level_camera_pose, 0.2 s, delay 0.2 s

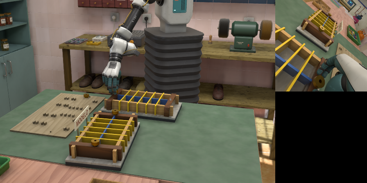R -108 552 1561, 0 100 0, -25 0 -97, 34, tips 15 22 124, 23 72 126, 6 72 125, -10 40 66, -21 39 60. Base. Camera 640, 0 34 94, 100 0 0
R473638640500600500475500403034t500500500i500500500m500500500r500500500l500500500 B500500500

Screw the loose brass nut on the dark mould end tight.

R470638642500600500475500403034
